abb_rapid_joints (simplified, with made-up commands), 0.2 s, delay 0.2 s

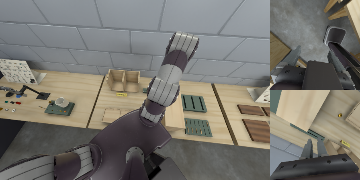R joints 61 8 42 101 0 30 -61, 222 -471 1099, 0 -1 -100, 0 100 -1, 19. L joints 81 8 36 118 0 18 -81, 107 466 1077, 0 0 -100, 1 -100 0, 94. Torso joints 879. Base. Head -34 60. Camera 0 -27 1738, 41 -29 -87, -57 -83 1
T_ROB_R: MoveAbsJ [61.0,7.5,41.7,100.7,-0.1,30.1,-60.9], v10, fine, tool0;
T_ROB_R: g_MoveTo 19.4;
T_ROB_L: MoveAbsJ [81.0,8.0,35.7,118.1,0.3,18.0,-80.9], v10, fine, tool0;
T_ROB_L: g_MoveTo 94.0;
Set_torso [879.0];
Set_base [0.0,0.0,0.0];
Set_head [-34.4,60.1];

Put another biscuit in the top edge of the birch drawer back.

T_ROB_R: MoveAbsJ [60.6,6.9,41.8,101.3,-0.2,30.0,-60.4], v20, fine, tool0;
T_ROB_L: MoveAbsJ [81.0,8.7,35.7,117.3,0.3,18.3,-80.9], v20, fine, tool0;
Set_base [-0.8,-1.8,0.0];
